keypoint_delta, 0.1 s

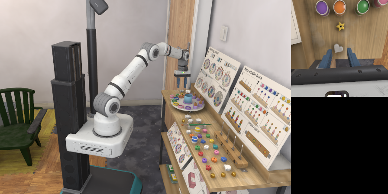R 282 612 1586, 2 99 -11, -98 0 -19, 40. Base. Camera 655, 1 41 91, 100 -2 0

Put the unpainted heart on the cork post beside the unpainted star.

R501500499499500502499500502 B500500500
